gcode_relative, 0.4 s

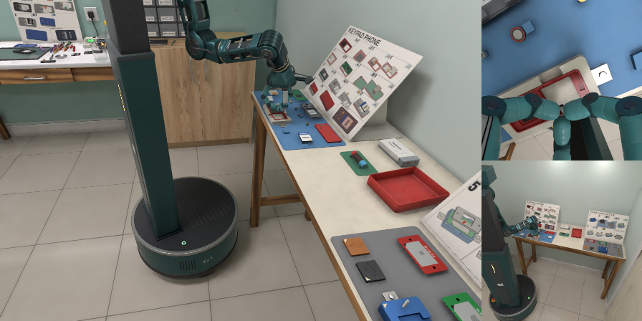R 302 -273 33, 0 -1 -100, -97 -24 1, 6, tips 0 -11 136, 10 6 136, -10 6 136. Base. Camera -272 -1011 482, 40 70 -59, 87 -49 2

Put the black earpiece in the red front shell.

G91 G1 X20.8 Y59.6 Z-12.8 A0.0 B0.1 C-3.1 S0.0
